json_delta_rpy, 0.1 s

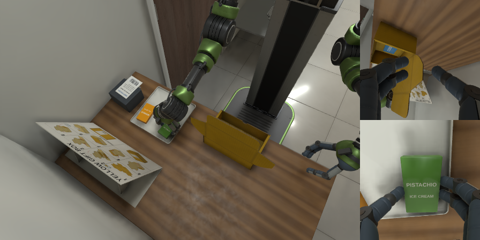R 619 -274 27, 0 0 -100, 1 100 0, 51, tips 0 -32 145, 12 38 146, -12 35 147. L 536 272 199, 30 -58 -75, 89 46 0, 35, tips 0 27 145, 12 -25 146, -12 -26 147. Base. Camera 930 104 979, -34 -32 -88, -55 83 -9

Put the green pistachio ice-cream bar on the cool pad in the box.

{"right": {"position": {"x": 0.2, "y": -0.2, "z": 9.8}, "grip": 0.29}}
